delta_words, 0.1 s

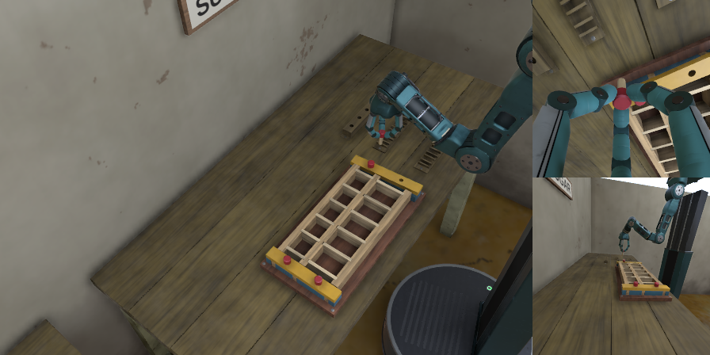R 263 1109 1085, 0 100 0, -7 0 -100, 15, tips 0 -14 152, 13 8 152, -15 8 152. Base. Camera 1260, -6 77 64, 100 7 0

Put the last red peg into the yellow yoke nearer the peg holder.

R right 20 down 1 near 48 tipnear 1 close 14t500516492i479488487m521488487 B500500500
